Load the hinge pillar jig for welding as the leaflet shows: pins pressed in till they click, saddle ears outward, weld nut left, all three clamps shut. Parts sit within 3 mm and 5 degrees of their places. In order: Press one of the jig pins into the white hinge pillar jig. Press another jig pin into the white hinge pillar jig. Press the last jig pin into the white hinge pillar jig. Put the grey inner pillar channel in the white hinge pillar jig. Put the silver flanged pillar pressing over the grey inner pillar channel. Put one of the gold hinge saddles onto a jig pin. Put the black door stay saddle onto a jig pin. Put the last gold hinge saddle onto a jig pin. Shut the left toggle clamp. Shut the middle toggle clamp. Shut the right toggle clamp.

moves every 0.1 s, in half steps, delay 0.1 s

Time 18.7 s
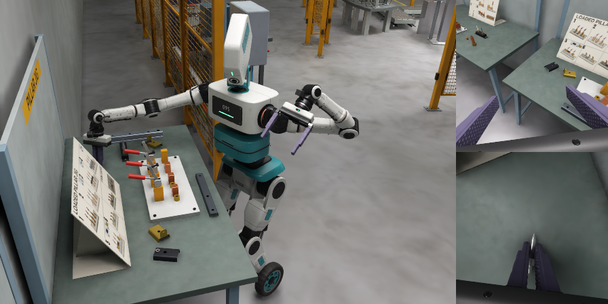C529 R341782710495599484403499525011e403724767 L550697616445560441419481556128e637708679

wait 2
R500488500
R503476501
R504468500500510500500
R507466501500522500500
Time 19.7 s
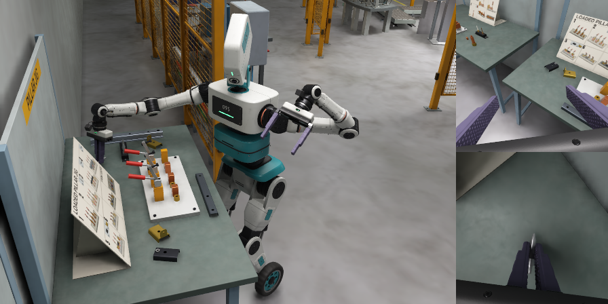C529 R345773710488598487422499562011e403725771 L550697616445560441419481556128e637708679

R524494503499580498500
R525500504502582499500
R527502503502582499500
R527502503500584500500
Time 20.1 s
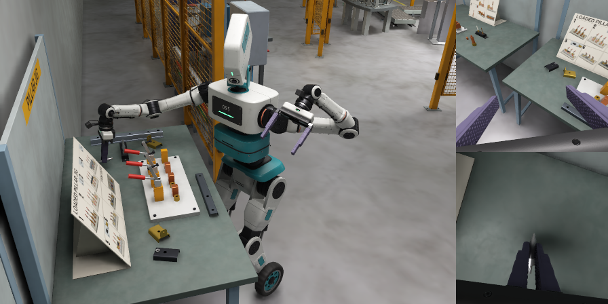C529 R349772711484599495464499593011e403728772 L550697616445560441419481556128e637708679

R529504502500584500500e500498491
R529506502500584500500e495486496
R527508503500582500500e494484494
R527512503499578498500e496488493
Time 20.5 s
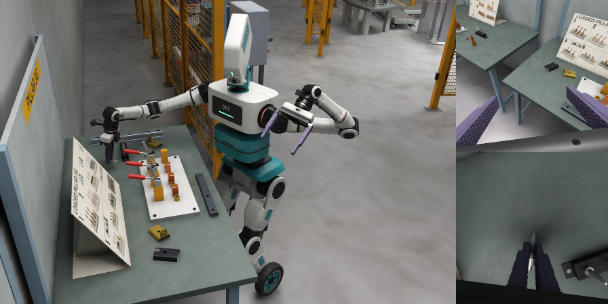C529 R356774711483598507534499594011e403727770 L550697616445560441419481556128e637708679

R526516502499572498500e498490492
R524518503500566500500e498492492
R520520503500554500500e499498494
R514520501499540498500
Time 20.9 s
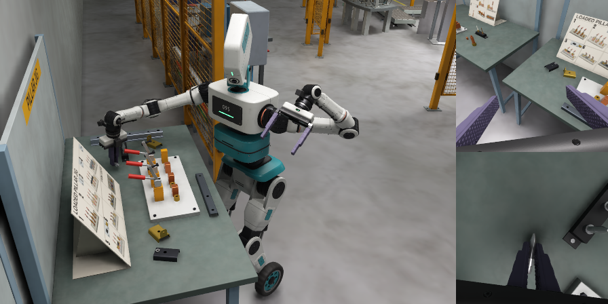C529 R361777712488598513571500570011e403726769 L550697616445560441419481556128e637708679

R509518500499524498500
R504516500500512500500
R502512499
R500510500
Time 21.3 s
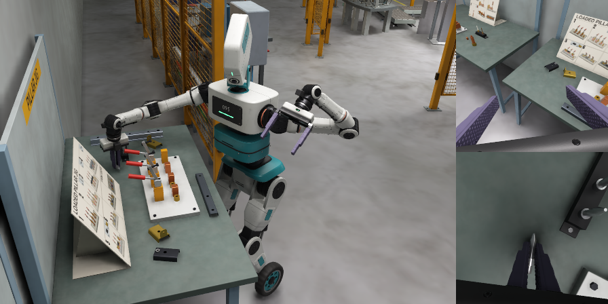C529 R363781712491599514582499557011e403728768 L550697616445560441419481556128e637708679

hold
hold
hold
R500500500500500500523
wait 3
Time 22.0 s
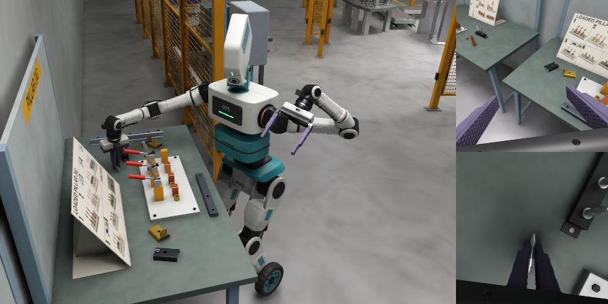C529 R363782712491599514582499558011e404728768 L550697616445560441419481556128e637708679

hold
hold
R502496499496500497500
R502488499489500492500
